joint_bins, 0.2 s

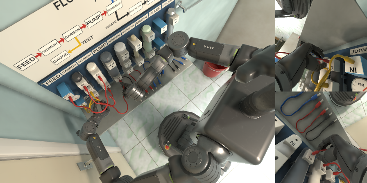R joints 84 -6 -104 78 -128 80 93, 527 93 143, 94 -5 -33, -33 -6 -94, 12, tips 15 30 124, 24 56 125, 6 58 125, -10 40 66, -21 39 60. L joints 46 55 -51 80 -69 53 -21, 575 264 143, 78 -62 -11, 40 35 84, 19, tips 15 -29 125, 24 -63 125, 6 -63 125, -10 -40 66, -21 -39 59. Torso joints 378. Base. Camera 151 279 972, 31 -23 -92, -79 -61 -11

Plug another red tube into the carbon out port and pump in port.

124 129 132 127 124 131 125 20 128 128 128 128 125 128 128 124 128 128 128 128 128 128 128 127 128 129 127 133 127 135 25 128 126 128 128 130 128 128 130 128 128 128 128 128 128 128 128 128 128 128
